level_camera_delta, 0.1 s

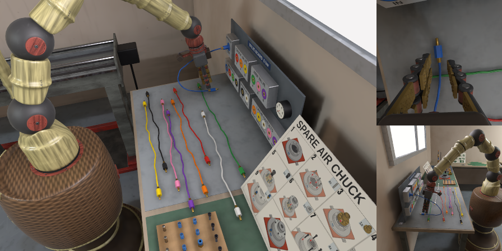R 25 686 1058, 19 98 11, 11 9 -99, 27. Base. Camera 1506, -6 66 75, 100 9 0

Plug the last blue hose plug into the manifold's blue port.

R502509502500495500495 B500500500
